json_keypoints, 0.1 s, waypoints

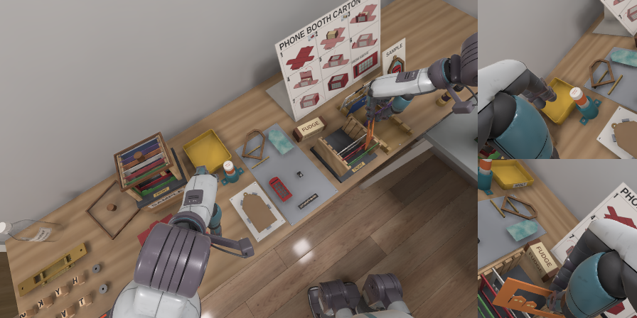R 663 -9 205, -6 -4 -100, 63 77 -7, 0, tips 21 48 153, 25 65 155, 9 56 79. L 470 474 240, 0 0 -100, -100 0 0, 119, tips 21 14 152, 30 -130 154, 6 -130 154. Base. Camera 346 375 790, 39 4 -92, -13 -99 -10
{"right": {"points": [671.0, -4.8, 324.7, 657.1, -16.7, 205.7, 669.7, -1.3, 204.4], "thumb": [21.3, 48.0, 152.9], "index": [25.0, 64.8, 155.0], "middle": [8.7, 55.6, 79.1]}, "left": {"points": [469.6, 474.4, 360.2, 400.1, 474.3, 240.2, 539.1, 474.3, 240.1], "thumb": [21.4, 13.5, 151.9], "index": [29.9, -129.6, 153.6], "middle": [5.8, -130.1, 154.5]}, "base": [0.0, 0.0, 0.000]}

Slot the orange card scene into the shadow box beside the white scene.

{"right": {"points": [645.8, 10.2, 322.0, 645.5, 13.8, 201.6, 664.5, 21.7, 203.6], "thumb": [22.3, 58.4, 149.1], "index": [26.9, 54.7, 151.4], "middle": [8.7, 54.8, 79.7]}, "left": {"points": [469.3, 475.0, 359.9, 399.7, 475.0, 239.9, 538.7, 474.9, 239.9]}, "base": [-0.4, -0.3, 0.000]}
